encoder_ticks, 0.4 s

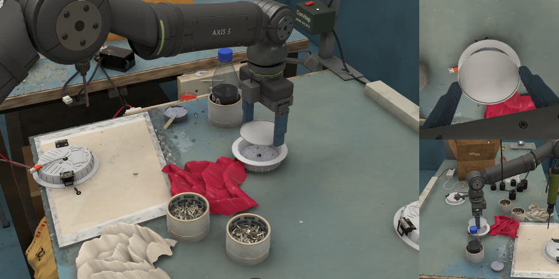R joints -65 69 33 0 77 10, 349 692 77, 0 0 -100, 82 -57 0, 89. Camera 582 -129 640, -32 76 -57, 92 38 -1
1314,2836,2428,2048,2928,2157,89

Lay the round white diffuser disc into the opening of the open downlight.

1310,2811,2511,2038,2818,2164,86
